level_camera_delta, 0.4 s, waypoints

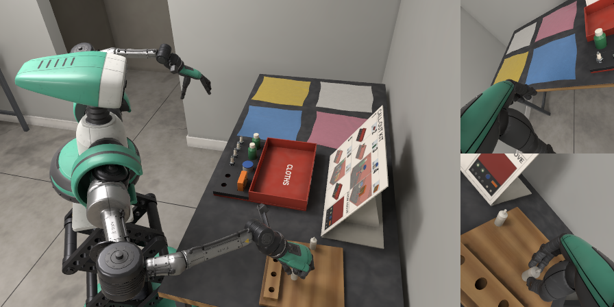R 137 914 596, 0 100 0, 100 0 3, 12, tips 15 31 124, 24 59 125, 6 58 125, -10 41 57, -21 41 52. L -189 785 1389, 0 100 0, -95 -1 -30, 96, tips 15 12 123, 21 -106 124, 4 -106 125, -13 -107 122, -28 -104 102. Base. Camera 975, -3 63 78, 100 5 0

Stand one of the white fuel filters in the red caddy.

R489440525500498500488t501507498i499495498m500497499r500501499l500500500 L500500500 B500500500
